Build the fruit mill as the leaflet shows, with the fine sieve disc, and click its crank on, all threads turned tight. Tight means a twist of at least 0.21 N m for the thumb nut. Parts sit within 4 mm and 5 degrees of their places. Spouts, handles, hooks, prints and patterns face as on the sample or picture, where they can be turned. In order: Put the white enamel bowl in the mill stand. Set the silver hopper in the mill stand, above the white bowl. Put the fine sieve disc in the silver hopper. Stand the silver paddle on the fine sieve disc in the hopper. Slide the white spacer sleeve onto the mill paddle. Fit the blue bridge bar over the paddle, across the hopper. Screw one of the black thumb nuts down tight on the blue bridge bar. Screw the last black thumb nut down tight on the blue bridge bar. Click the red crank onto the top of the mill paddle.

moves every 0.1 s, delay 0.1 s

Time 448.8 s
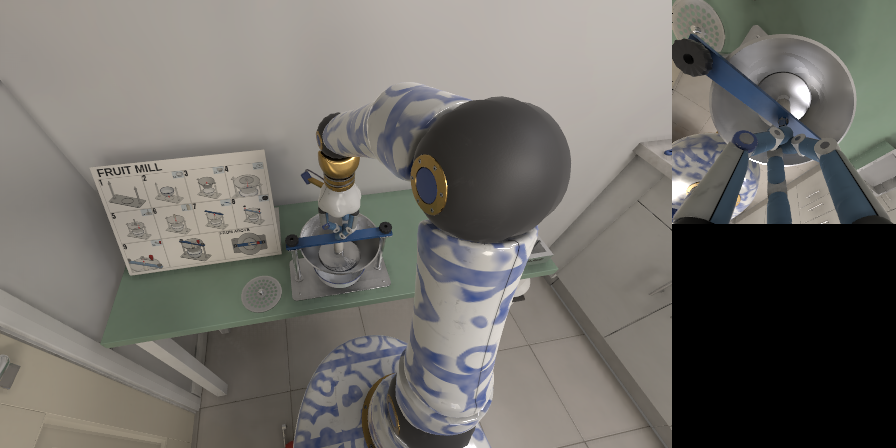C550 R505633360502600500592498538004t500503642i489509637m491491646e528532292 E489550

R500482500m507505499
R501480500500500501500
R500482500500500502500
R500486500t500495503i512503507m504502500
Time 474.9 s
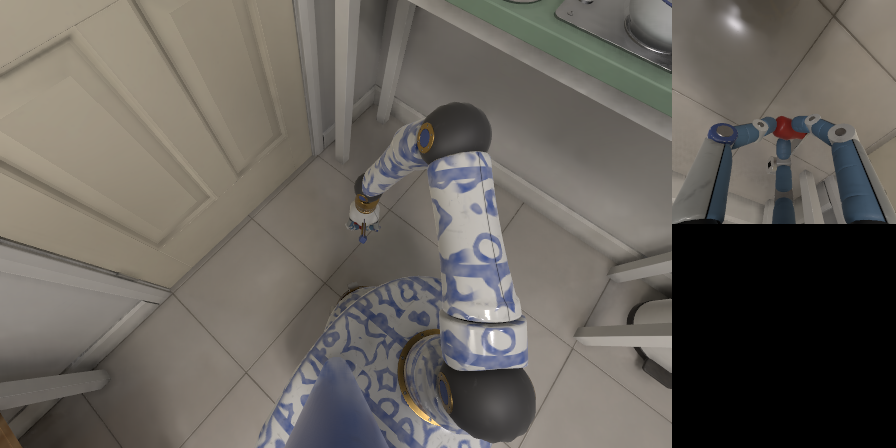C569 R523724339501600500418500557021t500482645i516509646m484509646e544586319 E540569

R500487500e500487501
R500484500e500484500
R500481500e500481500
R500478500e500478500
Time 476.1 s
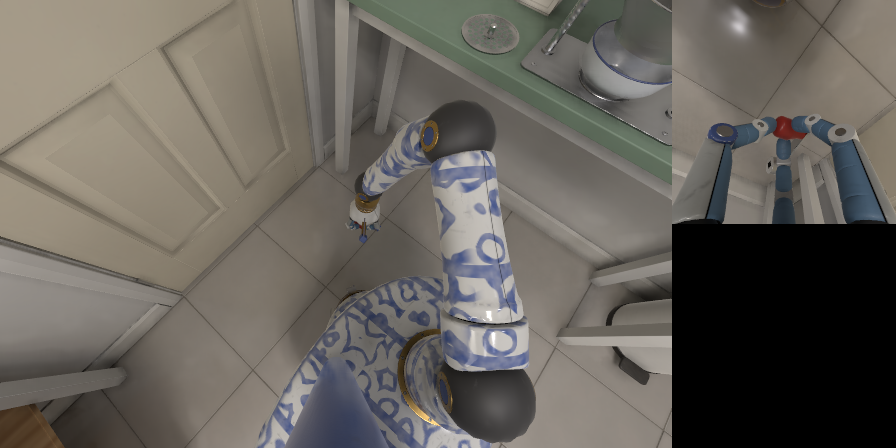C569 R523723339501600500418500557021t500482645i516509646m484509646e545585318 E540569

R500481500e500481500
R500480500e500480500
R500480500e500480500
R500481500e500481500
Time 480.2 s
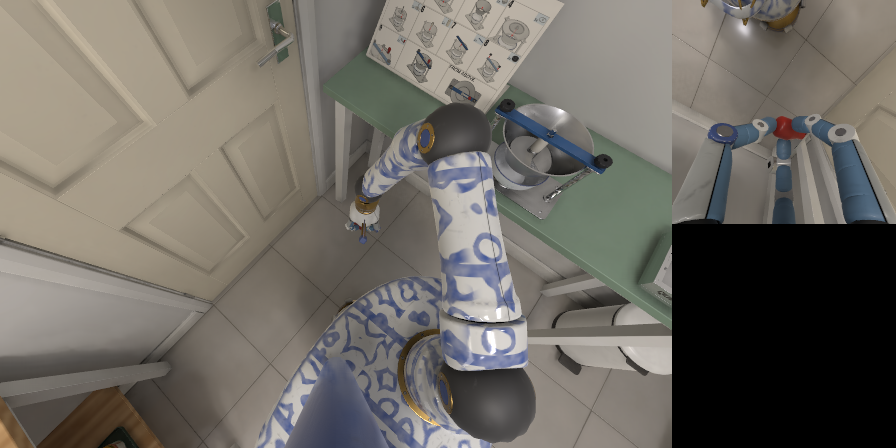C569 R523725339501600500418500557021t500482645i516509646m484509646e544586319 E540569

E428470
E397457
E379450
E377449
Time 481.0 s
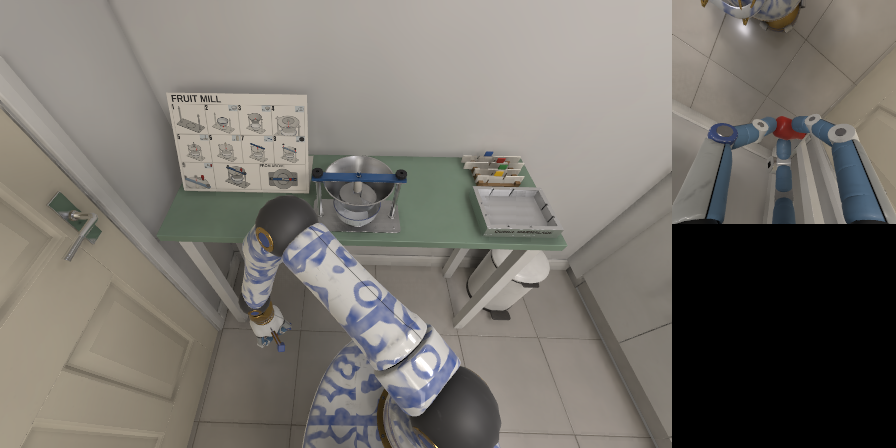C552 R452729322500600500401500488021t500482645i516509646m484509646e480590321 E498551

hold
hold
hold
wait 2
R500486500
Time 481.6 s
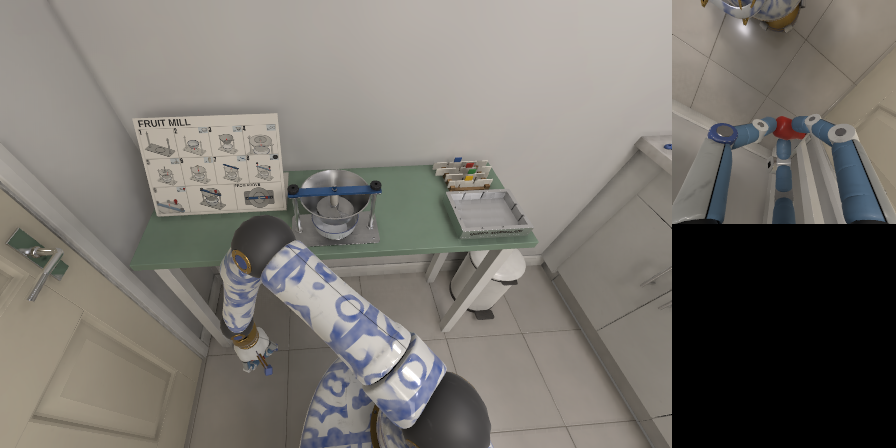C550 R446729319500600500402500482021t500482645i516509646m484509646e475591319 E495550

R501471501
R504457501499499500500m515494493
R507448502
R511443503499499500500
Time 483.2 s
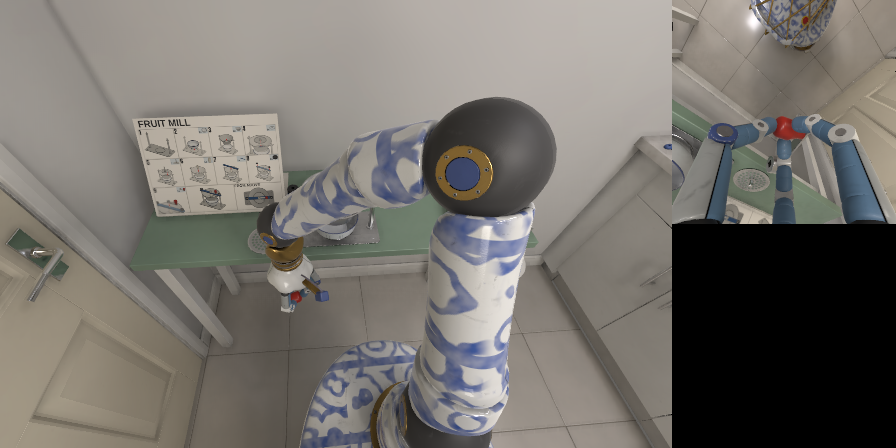C550 R482653331499600501406499466021t500482645i516510646m484509646e534536299 E495550

R548470519499493499500
R550474521500493499500
R551477523500493500500
R552481524500493500500
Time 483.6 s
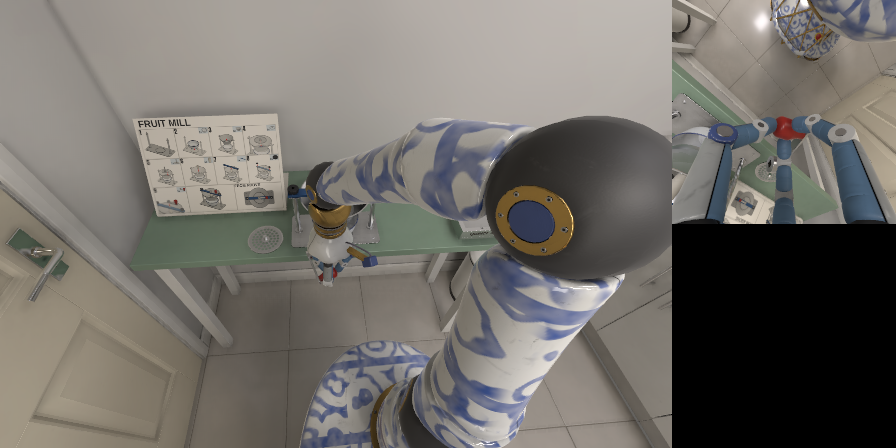C550 R503640339500600500410500457021t500482645i516510646m484509646e539531283 E495550

R552484525500493500500
R552487527500492499500
R552491529501492498500
R551496531503492495500
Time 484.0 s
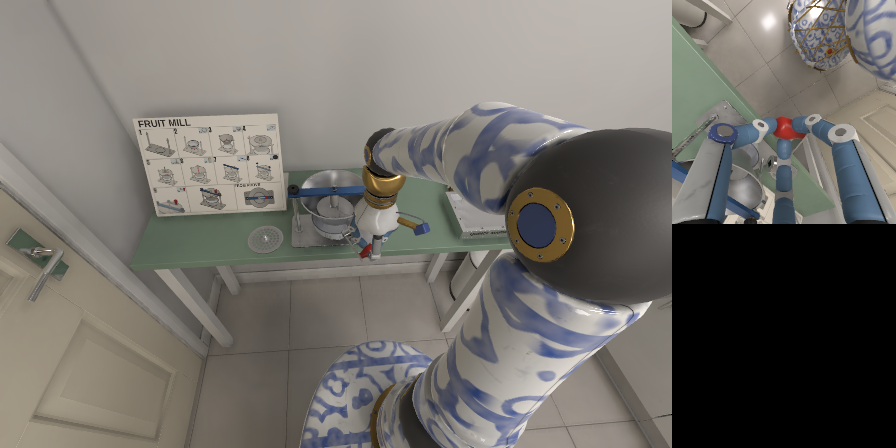C550 R525633350499600500415499447021t500482645i516510646m484509646e542530281 E495550

R549499532505492492500
R545503533508493489500i484491491m515492492
R540506532511494487500
R535509530512494485500
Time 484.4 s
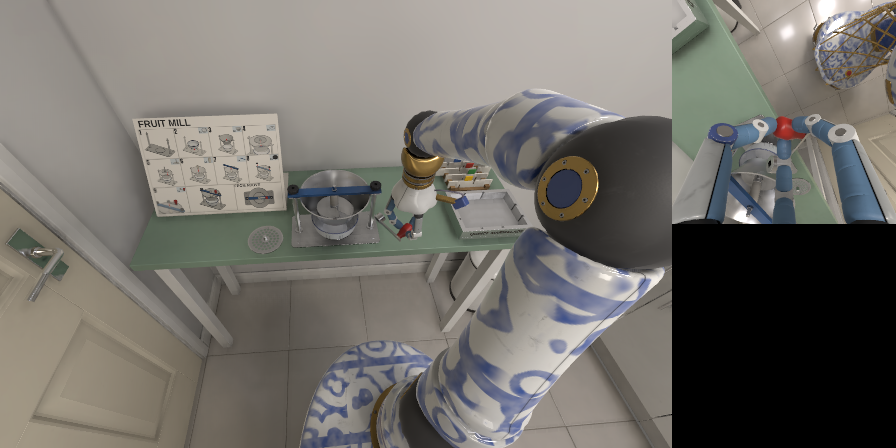C550 R546632364509599506422511438021t500482645i516510646m484509646e550533288 E495550

R530511529513495484500
R525513529515495484500
R521514527516496484500
R516515526516496484500e498506518
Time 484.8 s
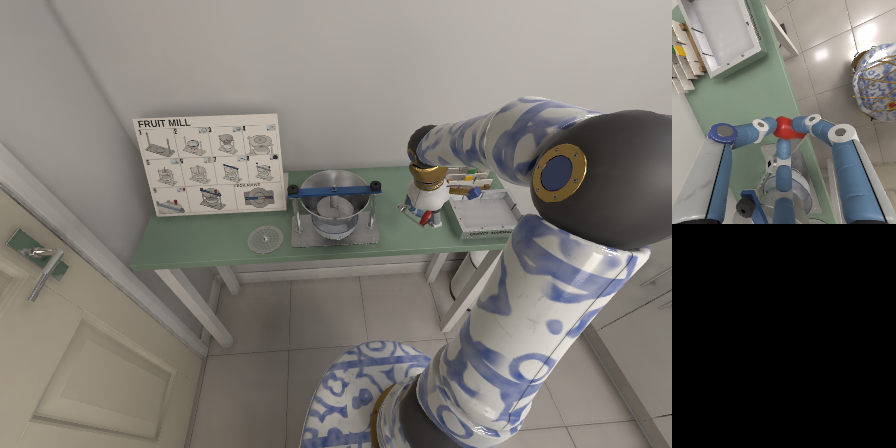C550 R560637377528593525433538436021t500482645i516510646m484509646e552534293 E495550

R513517526516496484500
R510519525517497484500
R506520524517498485500
R503522524518498485500
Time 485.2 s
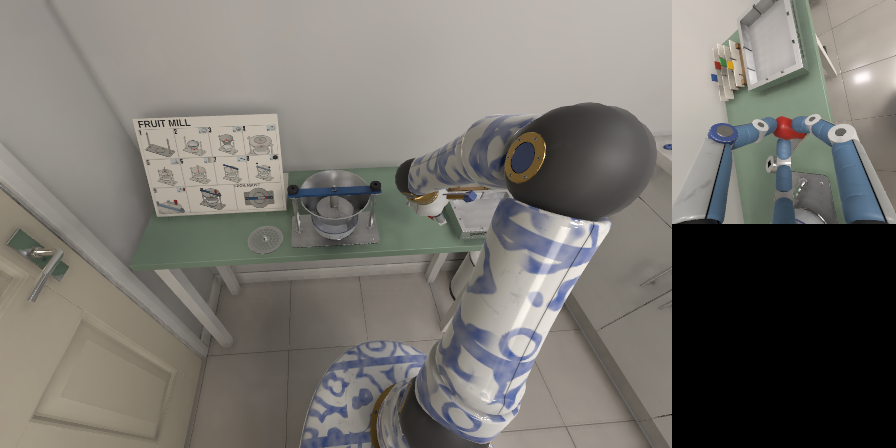C550 R568644388546576546448565444021t500482645i516510646m484509646e551538303 E495550

R501525524518498485500
R497528524517498486500e503540550
R495530521515499488500e501546549
R493531517512499491500e497545543
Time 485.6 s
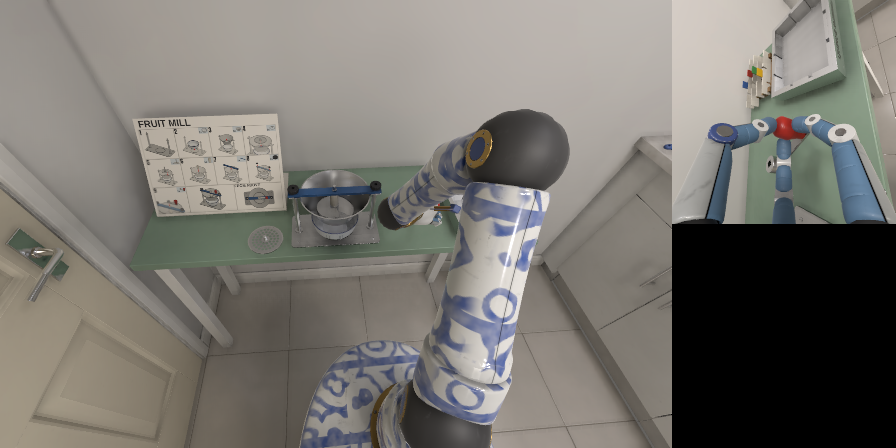C550 R570653398559552562465585461021t500482645i516510646m484509646e551551322 E495550

R493531513508499493500e494541534
R494528509e495533524
R496523505502500499500
R498513502
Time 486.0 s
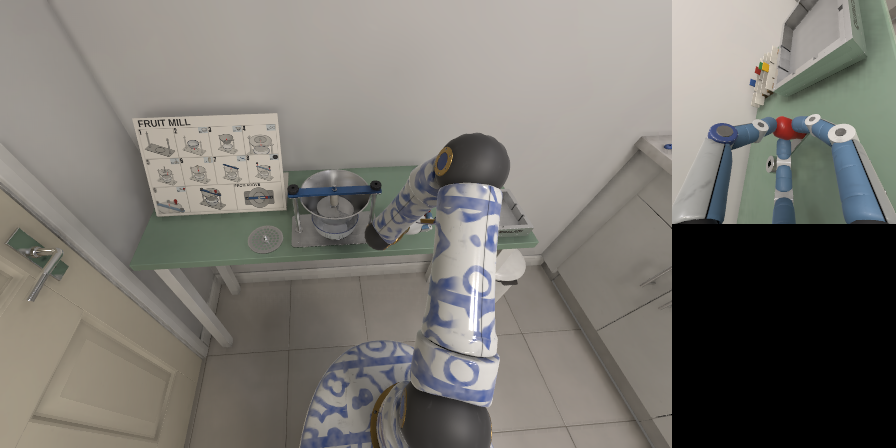C550 R568666404563538567475592472021t500482645i516510646m484509646e550567336 E495550

hold
hold
hold
R500502500
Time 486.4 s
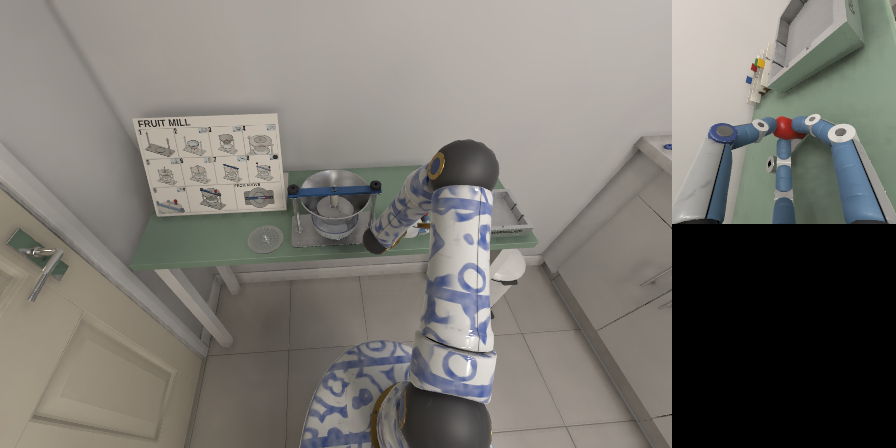C550 R568669405563537568475593473021t500482645i516510646m484509646e549571339 E495550

R500505500
R500507500
R500506499t500507497i487493494m512495495
R500504499t500502499i496498498m504498498
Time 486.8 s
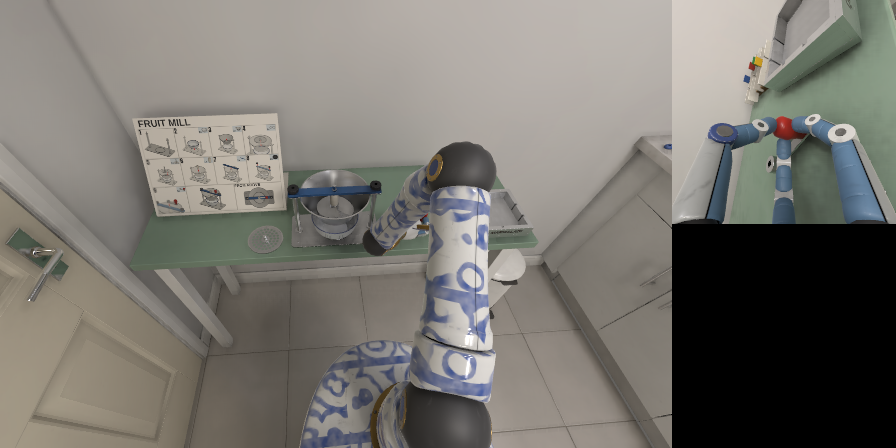C550 R568671405563537568475593472021t500482645i516510646m484509646e549572339 E495550

Rt500499500i501500500m499500500
Rt500499500i501501500m499500500
Rt500498500i501501500m499501500
Rt500497500i502501500m498501500
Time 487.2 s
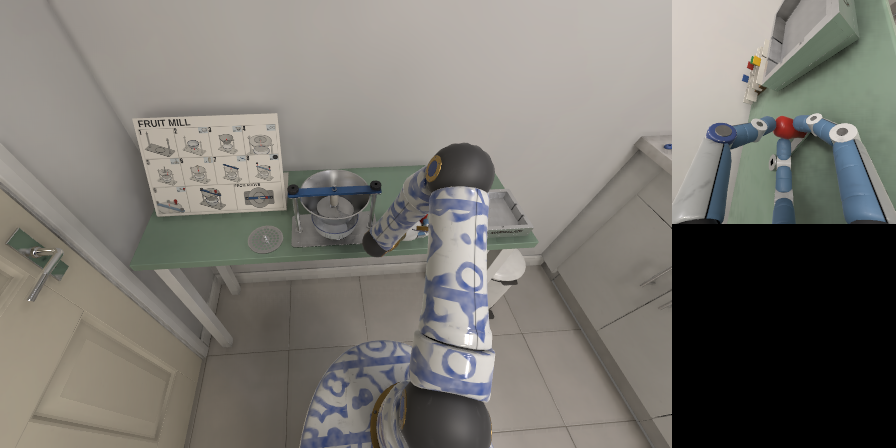C550 R568672405563537568475593472024t500481645i518511646m483510647e549573340 E495550

Rt500494500i505503500m494503500
Rt500492501i507504500m492504500
Rt500493501m494504500
Rm496503500
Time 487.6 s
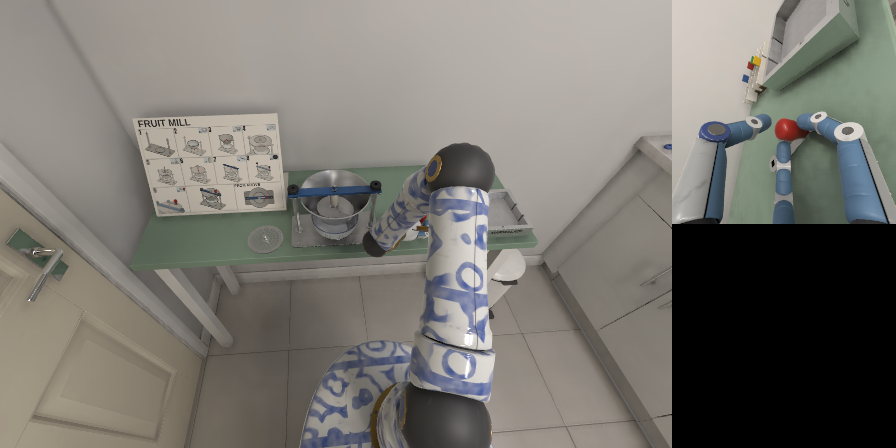C550 R568672405563537568475593472038t500474646i523514646m477513647e549573340 E495550

Ri502501500
Rt500499500
Rt500499500
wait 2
R495495495
R491491490
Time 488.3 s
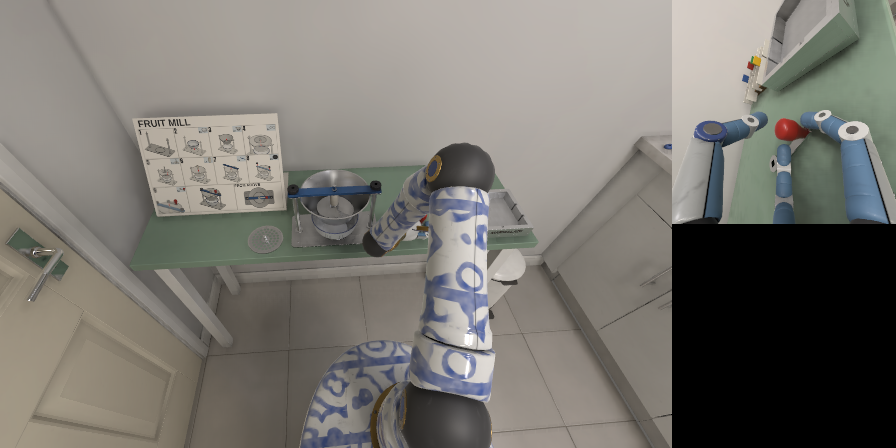C550 R567672405563538568475593472044t500470646i526515646m474515647e549573340 E495550

R488489488
R489489489
R494487491499500501500
R499484494497500503500t500502500i498499500m502499500
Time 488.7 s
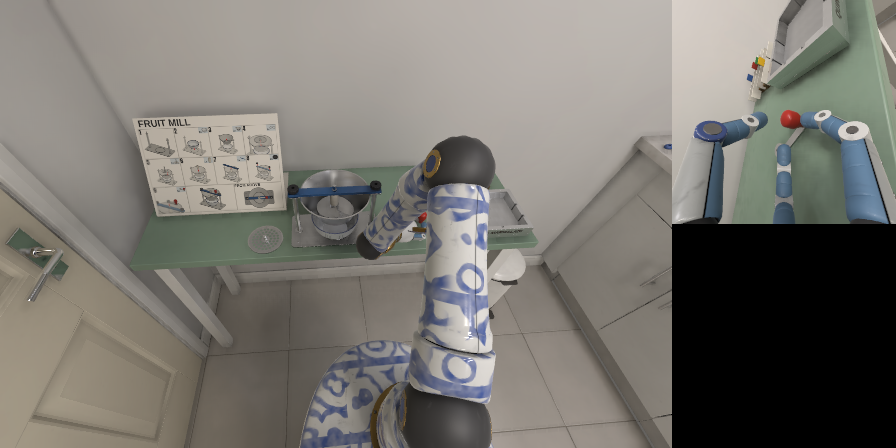C550 R563667400563538568474593472044t500470646i526515646m474515647e547569338 E495550

R504483498493501507500t500503499i496498499m504497499
R507482501491502513500t500502500i499499500m501499500
R508484503493506520500t500503499i496497499m504497499
R507486504496511526500t500500501i501500501m499501501e518477473
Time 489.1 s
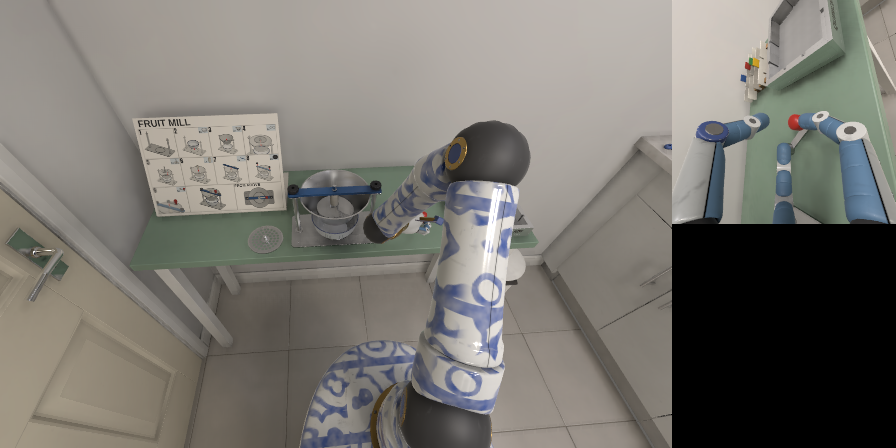C550 R564660399558553562461585465039t500473646i524514646m476513646e550558329 E495550

R505489505498515528500e518483477
R505491506499518528500
R504492506499521528500
R504493506499523527500
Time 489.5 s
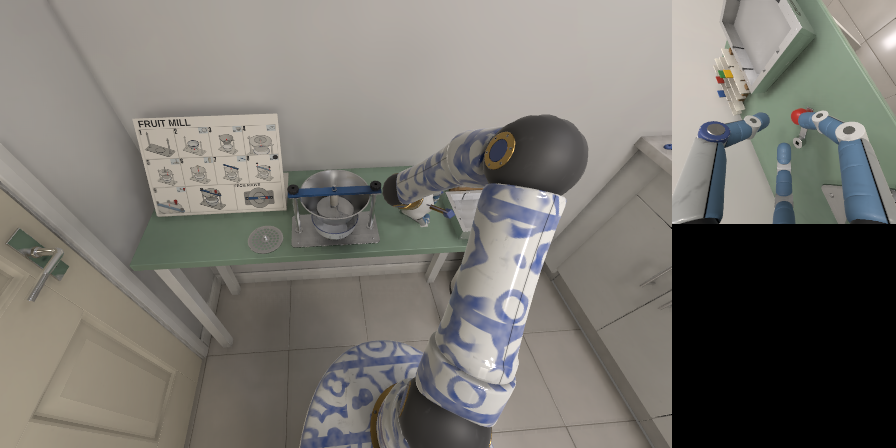C550 R566656401545576547423560478040t500472647i524514647m476514647e557550319 E495550

R503494506499526526500
R502495506498528525500e523511502
R501496506497530524500
R502496506496532523500
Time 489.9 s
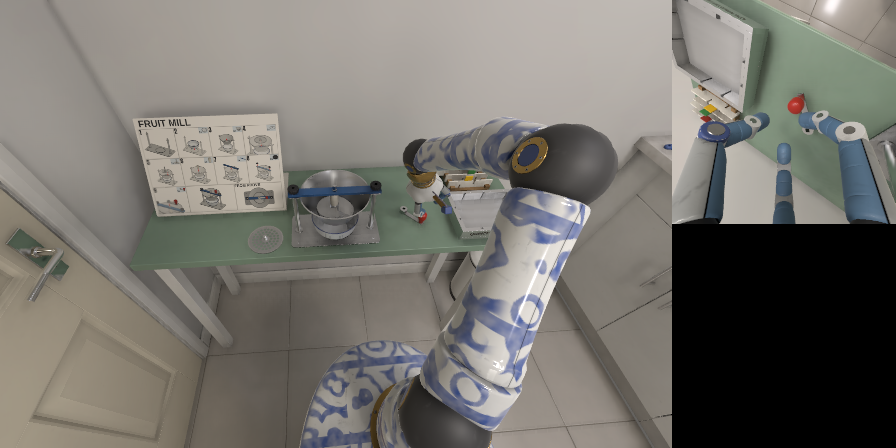C550 R567654404529591531404527513040t500472647i524514647m476514647e564552318 E495550

R500497507496534520500
R500497508496537518500
R499498508495539516500
R499498507495541514500
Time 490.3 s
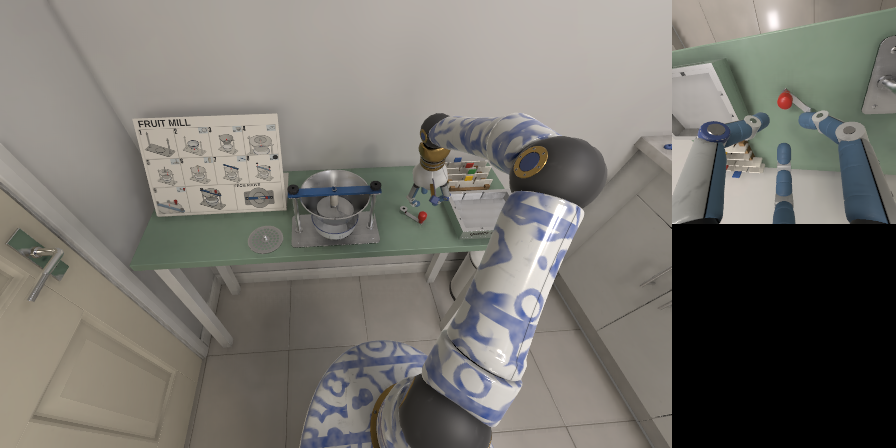C550 R567652407513598514421502561040t500472647i524514647m476514647e570559323 E495550

R498499508495543511500e499519516
R498499508496545509500
R497500508497545506500
R496500507498545503500
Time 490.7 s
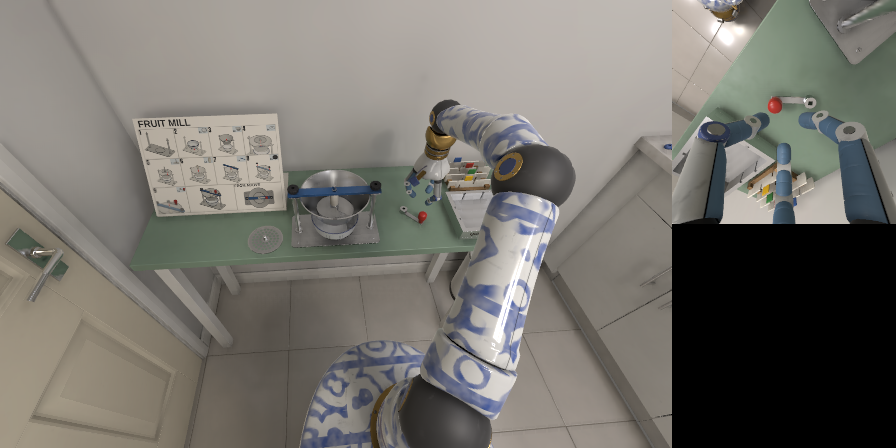C550 R566652410502600502476498597040t500472647i524514647m476514647e569567329 E495550

R495501507499545501500
R496502507499545500500
R495502506500545500500
R494502506500545500500
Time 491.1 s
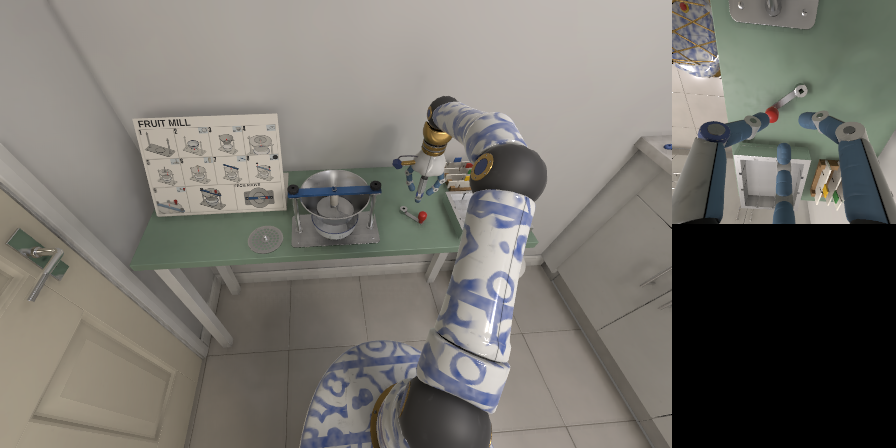C550 R564653413500600500542500591040t500472647i524514647m476514647e563570334 E495550

R494503506500545500500e491504505
R494504506500545500500e492504505
R494505505500546499500e490503505
R493505505500546499500
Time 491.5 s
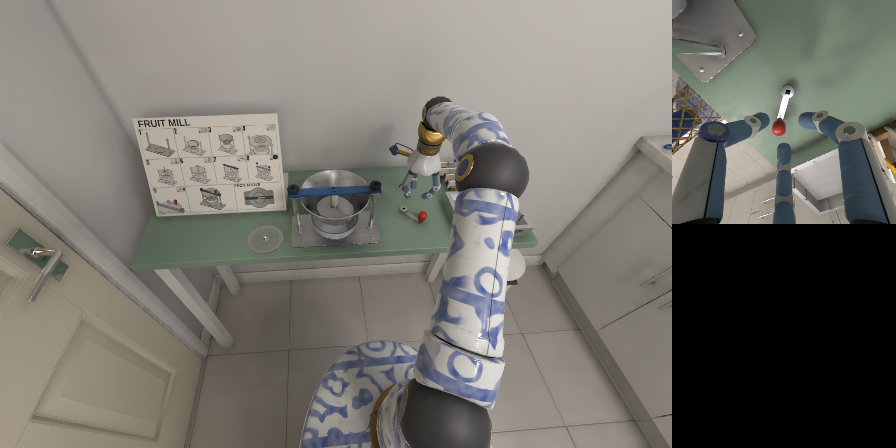C550 R561654415500600500590500543040t500472647i524514647m476514647e559571336 E495550

R493508504500545500500
R493509503500544500500
R493511502500541500500
R493513502500536500500
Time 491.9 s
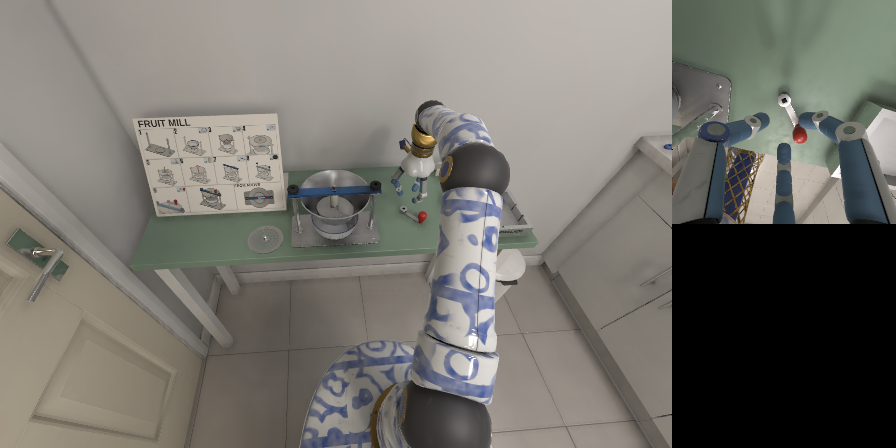C550 R559658417500600500597500477040t500472647i524514647m476514647e554573339 E495550

R495516501500524500500
R497517501500511500500
R499511500
R500504500500501500500
